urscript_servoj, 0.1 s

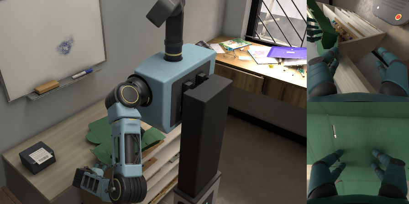R joints 30 24 -78 100 -149 83 170, 324 -39 866, 7 0 -100, 12 99 1, 64, tips 19 -40 131, 19 40 131, -19 41 131, -19 -39 131. L joints -46 31 6 110 -102 50 93, 247 233 862, 31 -61 -73, -32 65 -69, 90, tips 19 53 131, 19 -53 131, -19 -57 130, -19 53 131. Torso joints 872. Base. Camera -520 763 1865, 55 -63 -55, -76 -65 0
servoj([0.5276, 0.4166, -1.3595, 1.7458, -2.6016, 1.4564, 2.9703]) # right
rq_move(108) # right
set_thumb([0.019, -0.040, 0.131]) # right
set_index([0.019, 0.040, 0.131]) # right
set_middle([-0.019, 0.041, 0.131]) # right
set_ring([-0.019, -0.039, 0.131]) # right
servoj([-0.8093, 0.5343, 0.1125, 1.9140, -1.7750, 0.8725, 1.6232]) # left
rq_move(49) # left
set_thumb([0.019, 0.053, 0.131]) # left
set_index([0.019, -0.053, 0.131]) # left
set_middle([-0.019, -0.057, 0.130]) # left
set_ring([-0.019, 0.053, 0.131]) # left
set_torso([0.872])
set_base([0.000, 0.000, 0.0000])

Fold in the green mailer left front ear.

servoj([0.5265, 0.4034, -1.3704, 1.6941, -2.5954, 1.4239, 2.9353]) # right
rq_move(142) # right
set_thumb([0.019, -0.039, 0.131]) # right
set_index([0.019, 0.035, 0.131]) # right
set_middle([-0.019, 0.047, 0.132]) # right
set_ring([-0.019, -0.033, 0.131]) # right
servoj([-0.7869, 0.5584, 0.1040, 1.9156, -1.7805, 0.9001, 1.6359]) # left
rq_move(72) # left
set_thumb([0.019, 0.045, 0.131]) # left
set_index([0.019, -0.045, 0.131]) # left
set_middle([-0.019, -0.048, 0.131]) # left
set_ring([-0.019, 0.046, 0.131]) # left
set_torso([0.871])
